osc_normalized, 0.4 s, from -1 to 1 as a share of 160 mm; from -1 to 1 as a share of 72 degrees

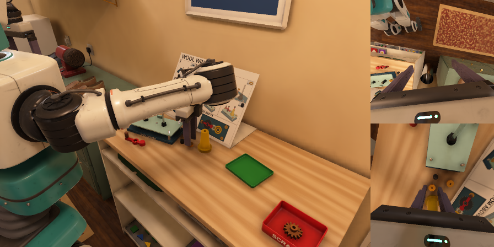R 500 -270 874, 0 0 -100, 100 -2 0, 36. L 363 369 1133, 0 0 -100, 0 100 0, 128. Base. Camera -193 -625 1454, 74 40 -54, 46 -89 -3

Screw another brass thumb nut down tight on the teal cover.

[-0.002, -0.001, -0.118, 0.000, -0.001, -0.079, 0.43, 0.000, 0.000, 0.000, 0.000, 0.000, 0.000, -1.00, 0.000, 0.000, 0.000]
